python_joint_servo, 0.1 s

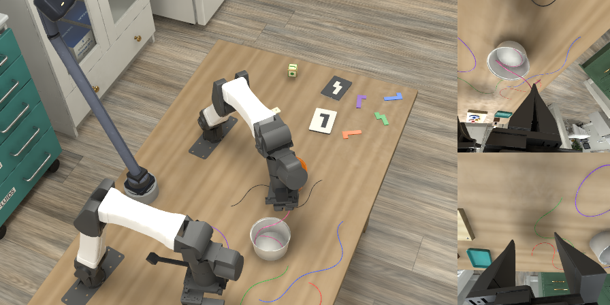R joints 11 18 82 78 90 -11, 377 -245 929, 5 1 -100, -37 93 -1, 75. L joints 31 37 47 78 89 -32, 462 82 959, 26 -18 -95, 88 46 16, 0. Camera 929 -766 2318, -39 52 -76, 84 54 -7
right.servo_j([0.196, 0.310, 1.425, 1.354, 1.569, -0.185])
right.gripper.move(0.075)
left.servo_j([0.544, 0.644, 0.816, 1.360, 1.556, -0.565])
left.gripper.move(0.000)

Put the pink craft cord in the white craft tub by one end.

left.servo_j([0.495, 0.707, 0.833, 1.335, 1.552, -0.580])
